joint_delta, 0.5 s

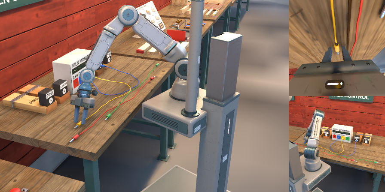R joints -26 47 32 107 -4 18 -56, 350 472 23, -12 40 -91, -96 -28 1, 32. Torso joints 517. Base. Camera -841 1357 856, 59 -68 -43, -75 -66 0

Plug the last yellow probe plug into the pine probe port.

R496512495498496489499500 B500500500
